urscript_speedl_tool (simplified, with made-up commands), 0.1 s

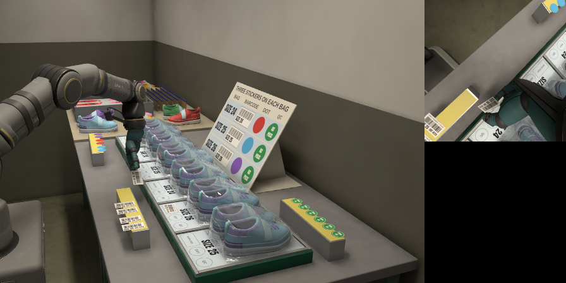R -213 440 1126, 26 64 -72, -21 77 61, 14, tips 12 22 104, 12 61 105, 5 37 62. Base. Camera 505, 0 30 95, 100 -1 0

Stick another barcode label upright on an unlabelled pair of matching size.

speedl(in_tool([0.000, 0.000, 0.000, 0.00, 0.00, 0.00]), a=5)
rq_move(217)
set_thumb([0.000, 0.000, 0.000])
set_index([0.000, -0.010, -0.005])
set_middle([0.000, 0.000, 0.000])
set_base([0.000, 0.000, 0.00])
